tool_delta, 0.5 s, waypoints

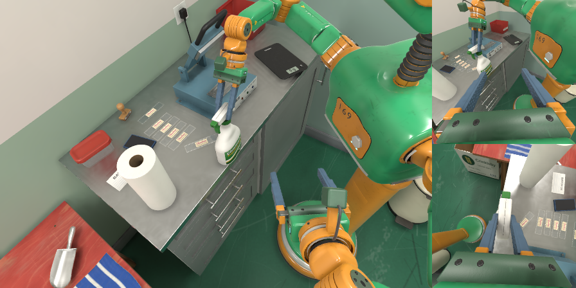R -46 535 494, -26 87 -43, -86 -1 50, 26. L 105 450 233, -1 43 90, 100 -1 1, 80. Camera 746, -10 81 58, 99 12 0

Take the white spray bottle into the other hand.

R504501494500500500474 L499492509
